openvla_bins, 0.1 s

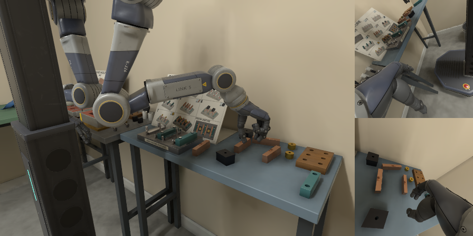R 239 65 691, 7 94 33, 97 -14 20, 31, tips 15 24 124, 23 69 125, 7 70 125, -10 40 66, -21 39 59. L -464 106 961, 4 95 30, -100 4 1, 96, tips 15 12 123, 21 -106 124, 4 -106 125, -13 -107 122, -28 -104 102. Base. Camera 1203, -4 -95 -30

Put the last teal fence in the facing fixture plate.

136 130 121 128 141 133 82 128 128 128 128 128 128 128 128 128 128 128 128 128 128 128 128 128 128 128 128 128 255 128 128 128 128 128 128 128 128 128 128 128 128 128 128 128 128 128 128
